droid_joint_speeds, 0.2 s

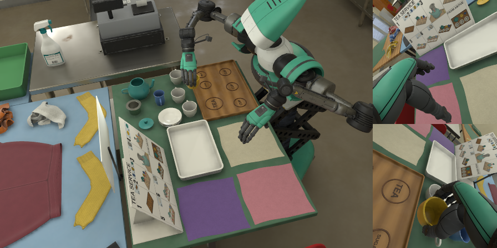R joints 107 78 -77 129 108 -64 -14, 424 -162 130, 0 1 -100, 43 90 1, 63, tips 15 9 125, 21 86 125, 4 88 125, -12 82 121, -28 84 109. L joints 98 103 -49 135 94 -82 35, 400 331 213, 0 1 -100, -100 0 0, 96, tips 15 12 123, 21 -106 124, 4 -106 125, -13 -107 122, -28 -104 102. Torso joints 143. Base. Camera 968 1095 1282, -24 -64 -73, -90 43 -7

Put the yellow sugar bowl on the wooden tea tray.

[-0.12, 0.57, 0.13, 0.27, 0.60, -0.17, -0.94, 0.50, 0.000, 0.000, 0.000, 0.000, 0.000, 0.000, 0.000, 0.000, 0.000, 0.000, 0.000, 0.000, 0.000, 0.000, 0.000, 0.00, 0.00, 0.00, 0.00, 0.00, 0.00, 0.00, 0.00, 0.000, 0.000, 0.000, 0.000, 0.000, 0.000, 0.000, 0.000, 0.000, 0.000, 0.000, 0.000, 0.000, 0.000, 0.000, 0.000, 0.000, 0.000, 0.00]
